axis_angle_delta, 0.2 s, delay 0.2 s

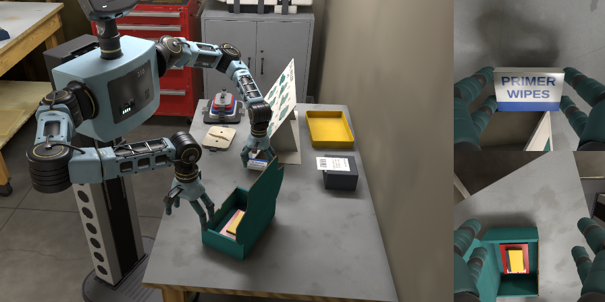R 453 -197 1002, 0 0 -100, -100 2 0, 102, tips 18 -59 131, 19 59 131, -19 59 132, -19 -59 131. L 411 303 838, 0 0 -100, -96 -27 0, 68, tips 19 41 131, 19 -43 131, -19 -43 131, -19 42 131. Base. Camera 983 -893 1826, -42 70 -58, 86 50 -1

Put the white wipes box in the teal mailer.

right position: 0.0 0.0 0.0; gripper: 10.2; thumb: 0.0 0.0 0.0; index: 0.0 0.0 0.0; middle: 0.0 0.0 0.0; ring: 0.0 0.0 0.0
left position: 1.6 -4.8 6.9; rotation: 0.01 0.03 -1.00 12.9; gripper: 5.4; thumb: 0.0 -1.2 -0.1; index: 0.0 2.0 -0.2; middle: 0.0 2.0 -0.1; ring: 0.0 -2.0 -0.2
base: 0.0 0.0 0.0
